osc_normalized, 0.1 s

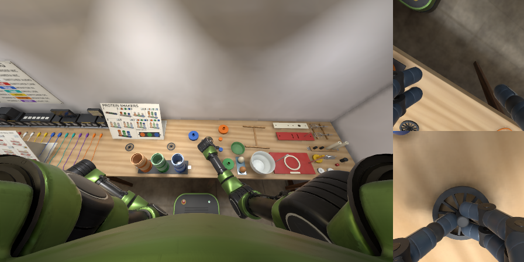R 485 -78 26, 1 0 -100, -93 36 0, 2, tips 0 -9 144, 12 10 146, -12 9 146. L 191 521 213, 0 0 -100, -48 88 0, 76, tips 0 47 146, 12 -46 147, -12 -46 147. Base. Camera 99 1 968, 51 0 -86, 0 -100 0

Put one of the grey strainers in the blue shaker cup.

[-0.009, 0.014, 0.112, 0.000, 0.001, 0.007, 1.00, 0.000, 0.000, 0.000, 0.000, 0.000, 0.000, 0.000, 0.000, 0.000, 0.000, 0.000, 0.000, 0.000, 0.000, 0.000, -0.21, 0.000, 0.000, 0.000, 0.000, 0.000, 0.000, 0.000, 0.000, 0.000, 0.000, 0.000, 0.000]
